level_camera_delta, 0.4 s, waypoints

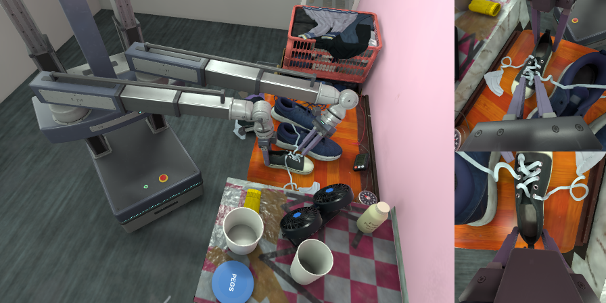R 158 880 642, 20 98 -6, -25 0 -97, 49. L 285 834 640, -54 78 -32, -35 14 92, 18. Camera 912, -1 80 61, 100 1 0

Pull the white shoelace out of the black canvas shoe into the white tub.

R500500501501500500490 L494506497500511495495
